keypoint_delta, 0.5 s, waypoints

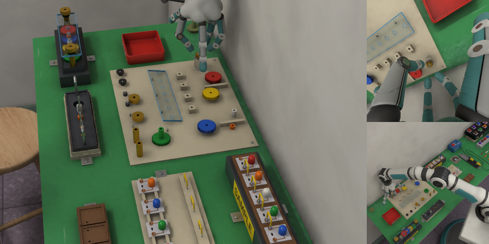R 51 827 1232, 0 100 0, 94 0 34, 34, tips 0 -25 147, 112 -36 129, 14 20 147, -15 20 147, -111 -36 131. Base. Camera 904, 1 66 75, 100 -1 0

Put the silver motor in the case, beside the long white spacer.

R497545506497501498505501502t500500500i500500500m500500500r500500500l497499497
